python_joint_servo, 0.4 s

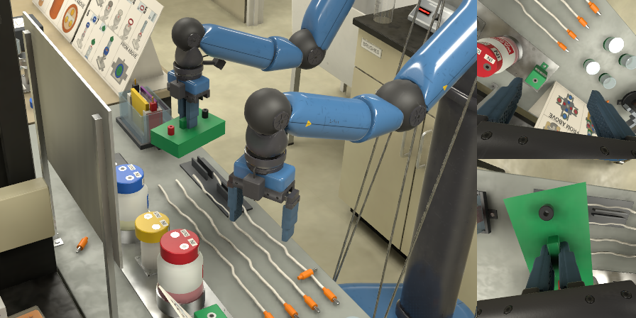R joints 7 20 92 0 -112 -24, 547 -273 170, 1 0 -100, -29 96 0, 13. L joints 4 47 64 0 -111 25, 679 252 270, 0 0 -100, -47 88 0, 94. Torso joints 830. Base. Camera 1275 1120 1085, -45 -71 -55, -86 52 3
right.servo_j([0.123, 0.352, 1.611, 0.004, -1.953, -0.413])
right.gripper.move(0.013)
left.servo_j([0.061, 0.817, 1.124, 0.002, -1.941, 0.433])
left.gripper.move(0.094)
torso.move(0.830)
base.move(0.000, 0.000, 0.000)

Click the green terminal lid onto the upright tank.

right.servo_j([0.308, 0.400, 1.627, -0.003, -1.969, -1.128])
right.gripper.move(0.000)
